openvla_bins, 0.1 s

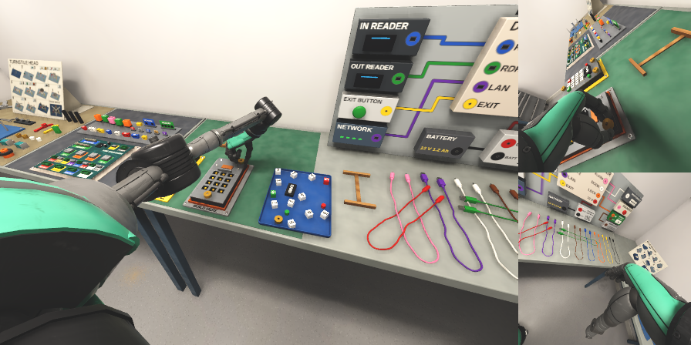R 482 149 22, 2 77 64, 79 -40 46, 96, tips 15 -12 123, 21 106 124, 4 106 125, -13 107 122, -28 104 102. L -64 -48 766, 4 76 65, 97 12 -20, 19, tips 15 -29 125, 24 -63 126, 7 -64 125, -10 -40 66, -22 -39 59. Base. Camera 505, -3 -77 -64

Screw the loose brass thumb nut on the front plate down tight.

128 128 128 128 128 128 255 128 128 128 128 128 128 128 128 128 128 128 128 128 128 128 128 128 128 128 120 123 7 129 121 127 127 129 127 128 127 126 128 128 127 128 128 128 128 128 128
